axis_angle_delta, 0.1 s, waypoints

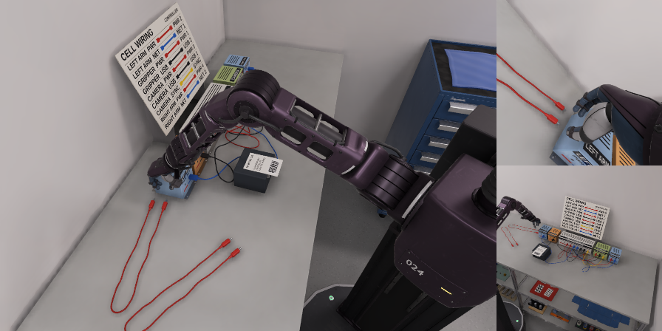R 331 -654 104, -9 -5 -99, 58 -81 -1, 26, tips 12 20 105, 20 58 106, 6 58 106, -8 34 55, -18 33 50. Base. Camera 548 -50 831, -46 -50 -73, -74 68 0

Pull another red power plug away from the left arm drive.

position: 1.4 -1.2 -2.9; rotation: -0.39 0.38 0.84 5.4; thumb: 0.0 0.0 0.0; index: 0.1 0.0 0.0; middle: 0.0 0.0 0.0; ring: 0.0 0.0 0.0; little: 0.0 0.0 0.0
base: 0.0 0.0 0.0
